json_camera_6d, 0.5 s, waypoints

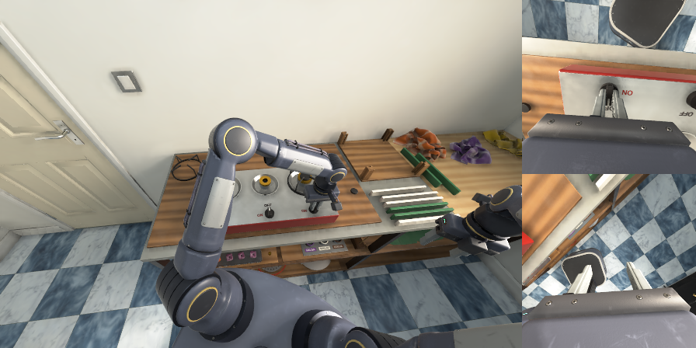R 521 213 508, 0 66 75, 88 36 -32, 64. L 213 130 691, 0 66 75, -99 8 -7, 11. Base. Head 19 48. Camera 1546, 0 -66 -75
{"right": {"position": [0.521, 0.213, 0.508], "rotation": [0.479, -0.658, 0.581, 0.878, 0.359, -0.317], "gripper": 0.064}, "left": {"position": [0.213, 0.130, 0.691], "rotation": [0.109, 0.744, -0.660, -0.994, 0.083, -0.071], "gripper": 0.011}, "base": [0.000, 0.000, 0.000], "head": [0.332, 0.845]}

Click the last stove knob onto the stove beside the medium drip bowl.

{"right": {"position": [0.521, 0.213, 0.507], "rotation": [0.480, -0.661, 0.577, 0.878, 0.361, -0.316], "gripper": 0.048}, "left": {"position": [0.213, 0.129, 0.689], "rotation": [0.109, 0.749, -0.653, -0.994, 0.083, -0.071], "gripper": 0.024}, "base": [0.000, 0.000, -0.001], "head": [0.330, 0.845]}
